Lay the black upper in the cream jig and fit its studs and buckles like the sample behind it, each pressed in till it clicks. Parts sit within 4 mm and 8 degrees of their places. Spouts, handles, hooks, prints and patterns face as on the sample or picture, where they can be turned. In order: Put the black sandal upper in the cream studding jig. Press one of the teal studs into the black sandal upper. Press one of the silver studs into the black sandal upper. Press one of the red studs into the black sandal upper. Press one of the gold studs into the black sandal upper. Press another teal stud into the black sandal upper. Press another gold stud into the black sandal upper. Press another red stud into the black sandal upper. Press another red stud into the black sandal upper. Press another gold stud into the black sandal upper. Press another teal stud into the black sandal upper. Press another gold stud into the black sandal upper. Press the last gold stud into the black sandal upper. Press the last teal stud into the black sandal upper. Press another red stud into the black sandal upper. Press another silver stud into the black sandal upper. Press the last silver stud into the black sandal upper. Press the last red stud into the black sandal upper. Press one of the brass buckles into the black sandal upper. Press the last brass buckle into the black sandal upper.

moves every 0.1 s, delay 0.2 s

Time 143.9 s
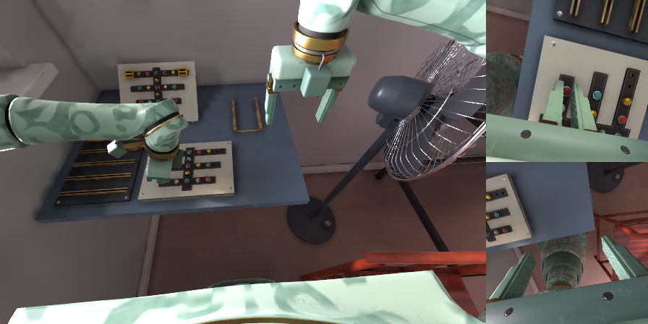C557 R525571320500600500600500508090e593529305 L442620312466594497492500600011e397548289

L499503500
L497506499
L498507499
L499507499e499508498
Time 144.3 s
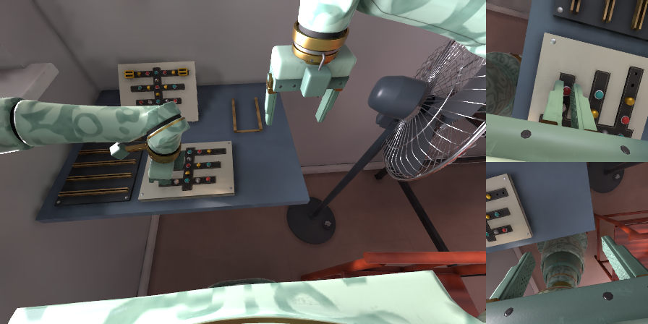C557 R525571320500600500600500508090e594530305 L442622312466594497492500600011e397549289

L500510500
L500513500
L499514500
hold
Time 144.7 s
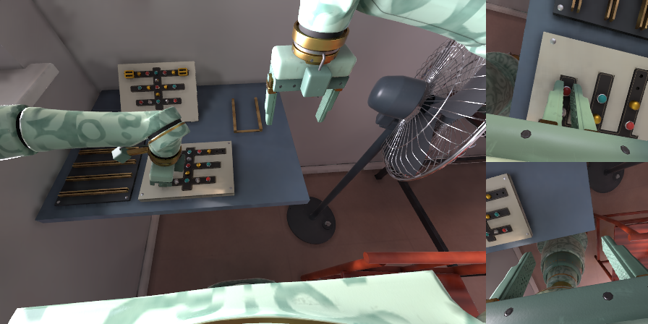C557 R525571320500600500600500508090e593530305 L442625313465594498492499600011e397552290

hold
hold
L499506500
L499502499500500499510
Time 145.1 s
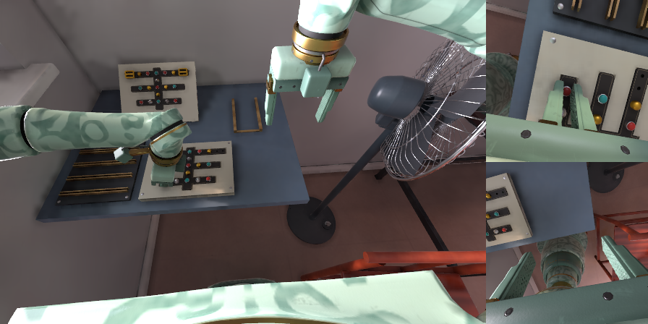C557 R525571320500600500600500508090e593530305 L442625313465594498492499600011e397552290

L499500499500500499508
hold
hold
L499500500
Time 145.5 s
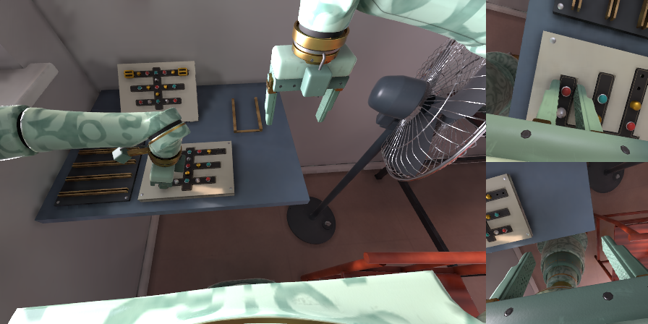C557 R525571320500600500600500508090e594529305 L442625312466594497492500600019e397551289

L499495500
L498489501
L491484509
L481484518500500500516
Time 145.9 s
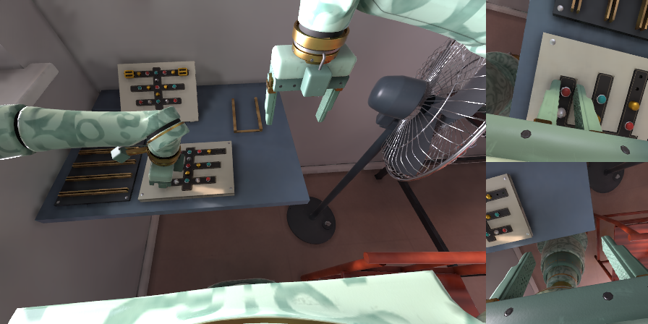C557 R525571320500600500600500508090e594529305 L442623312466594498492500600019e396550289

L473490526500500499500
L467497532500500496500
L465500534501500494500
L466500534501500492500
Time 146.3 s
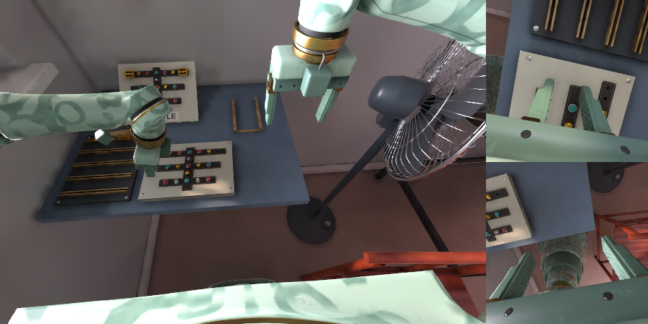C557 R525571320500600500600500508090e594529305 L430618323469595497492500600035e391546285

L467500534501500491500
L467500534501500491500
L466500535502501491500
L467500534502501491500
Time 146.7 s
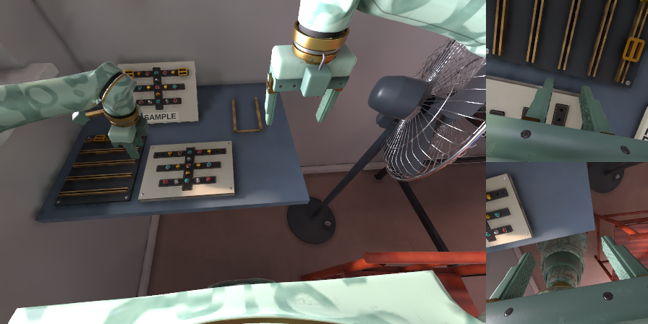C557 R525571320500600500600500508090e594529305 L415619338482598498492501600035e387546282

L470501531501500491500
L474502527501500491500
L484505518501500493500
L493508508501500495500
